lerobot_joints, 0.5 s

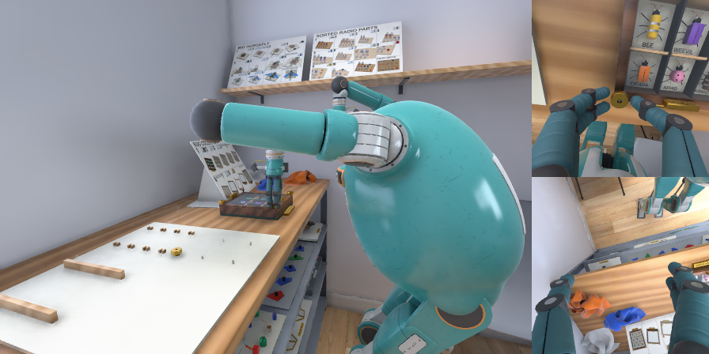R joints 143 116 -84 129 124 -110 -42, 291 -358 245, 0 0 -100, 0 100 0, 126, tips 0 -75 146, 12 74 147, -12 74 147. L joints 112 56 -77 126 -83 84 20, 374 78 62, 1 0 -100, 27 -96 1, 28, tips 0 23 145, 12 -22 147, -12 -22 146. Torso joints 415. Base. Camera -43 822 299, 51 -84 -17, -86 -52 -3
{"right_j1.pos": 142.6, "right_j2.pos": 116.4, "right_j3.pos": -83.6, "right_j4.pos": 129.2, "right_j5.pos": 124.3, "right_j6.pos": -109.9, "right_j7.pos": -42.1, "right_grip.pos": 100, "right_thumb_x.pos": 0.0, "right_thumb_y.pos": -74.9, "right_thumb_z.pos": 145.6, "right_index_x.pos": 11.5, "right_index_y.pos": 73.6, "right_index_z.pos": 146.7, "right_middle_x.pos": -11.5, "right_middle_y.pos": 73.6, "right_middle_z.pos": 146.7, "left_j1.pos": 112.2, "left_j2.pos": 56.5, "left_j3.pos": -77.4, "left_j4.pos": 125.9, "left_j5.pos": -83.4, "left_j6.pos": 84.1, "left_j7.pos": 19.6, "left_grip.pos": 22, "left_thumb_x.pos": 0.0, "left_thumb_y.pos": 23.1, "left_thumb_z.pos": 145.2, "left_index_x.pos": 11.5, "left_index_y.pos": -22.3, "left_index_z.pos": 146.6, "left_middle_x.pos": -11.5, "left_middle_y.pos": -22.1, "left_middle_z.pos": 146.5, "t1.pos": 414.9, "forward.pos": 0.0, "left.pos": 0.0, "turn_left.pos": 0.0}

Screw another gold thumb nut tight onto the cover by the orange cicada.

{"right_j1.pos": 142.8, "right_j2.pos": 116.4, "right_j3.pos": -83.4, "right_j4.pos": 129.1, "right_j5.pos": 124.4, "right_j6.pos": -110.1, "right_j7.pos": -42.0, "right_grip.pos": 100, "right_thumb_x.pos": 0.0, "right_thumb_y.pos": -74.9, "right_thumb_z.pos": 145.6, "right_index_x.pos": 11.5, "right_index_y.pos": 73.6, "right_index_z.pos": 146.8, "right_middle_x.pos": -11.5, "right_middle_y.pos": 73.6, "right_middle_z.pos": 146.8, "left_j1.pos": 114.4, "left_j2.pos": 56.9, "left_j3.pos": -79.8, "left_j4.pos": 125.7, "left_j5.pos": -82.5, "left_j6.pos": 82.4, "left_j7.pos": 80.0, "left_grip.pos": 22, "left_thumb_x.pos": 0.0, "left_thumb_y.pos": 22.4, "left_thumb_z.pos": 145.1, "left_index_x.pos": 11.5, "left_index_y.pos": -22.4, "left_index_z.pos": 146.5, "left_middle_x.pos": -11.5, "left_middle_y.pos": -22.2, "left_middle_z.pos": 146.4, "t1.pos": 414.1, "forward.pos": -0.1, "left.pos": 0.0, "turn_left.pos": 0.0}
